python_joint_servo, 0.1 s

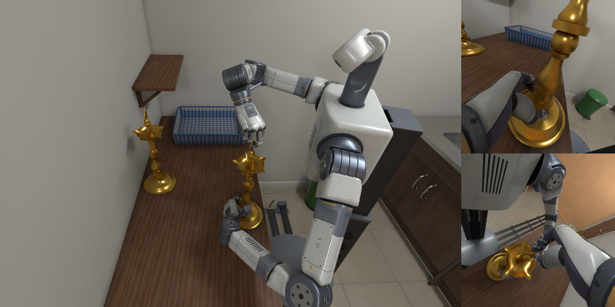R joints 95 10 -73 100 124 -80 -43, 330 99 1209, 0 0 -100, -72 70 0, 0, tips 12 42 123, 24 52 124, 7 59 126, -10 43 56, -22 42 51. L joints 4 48 -37 105 105 -49 -24, 331 104 850, -48 -60 -64, -73 68 -9, 41, tips 16 -19 124, 24 -78 125, 7 -72 125, -10 -43 56, -22 -42 51. Torso joints 770. Base. Camera 261 772 1721, 16 -75 -64, -97 -24 4
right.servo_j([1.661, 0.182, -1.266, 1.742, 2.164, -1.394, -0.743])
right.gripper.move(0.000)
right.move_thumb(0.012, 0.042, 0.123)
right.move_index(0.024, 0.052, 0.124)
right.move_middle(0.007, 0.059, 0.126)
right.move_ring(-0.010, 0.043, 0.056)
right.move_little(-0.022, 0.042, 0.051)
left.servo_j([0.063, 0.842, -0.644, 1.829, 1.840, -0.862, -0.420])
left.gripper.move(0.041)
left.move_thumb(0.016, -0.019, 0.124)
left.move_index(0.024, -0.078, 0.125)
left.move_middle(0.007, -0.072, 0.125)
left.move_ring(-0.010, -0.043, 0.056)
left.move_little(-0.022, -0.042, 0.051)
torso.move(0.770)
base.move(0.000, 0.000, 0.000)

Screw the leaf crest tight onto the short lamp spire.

right.servo_j([1.669, 0.198, -1.274, 1.757, 2.142, -1.357, -0.680])
right.move_thumb(0.020, 0.073, 0.106)
right.move_index(0.020, 0.040, 0.118)
right.move_middle(0.005, 0.038, 0.115)
right.move_ring(-0.011, 0.042, 0.056)
left.servo_j([0.074, 0.842, -0.648, 1.824, 1.831, -0.863, -0.402])
left.gripper.move(0.026)
left.move_thumb(0.021, -0.052, 0.115)
left.move_index(0.022, -0.062, 0.122)
left.move_middle(0.006, -0.056, 0.120)
left.move_little(-0.021, -0.041, 0.052)
